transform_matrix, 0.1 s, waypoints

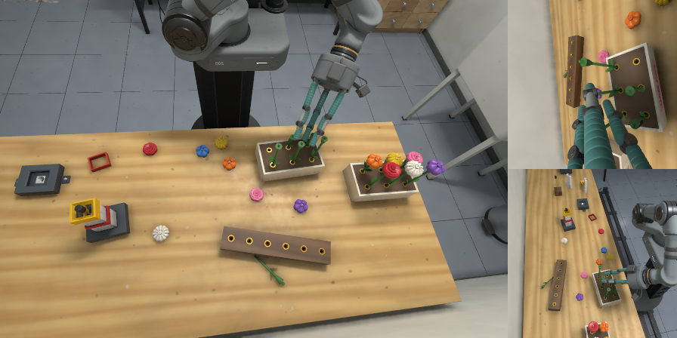R 441 188 180, 66 -38 -65, -72 -58 -39, 36. Base. Camera 764 -32 730, -40 12 -91, 10 99 9
matrix: 0.225 -0.717 0.660 0.441 -0.723 -0.577 -0.380 0.188 0.653 -0.392 -0.648 0.180; gripper: 0.036
base: 0.000 0.000 0.000

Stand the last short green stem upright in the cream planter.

matrix: 0.222 -0.717 0.660 0.470 -0.723 -0.576 -0.382 0.185 0.654 -0.393 -0.647 0.237
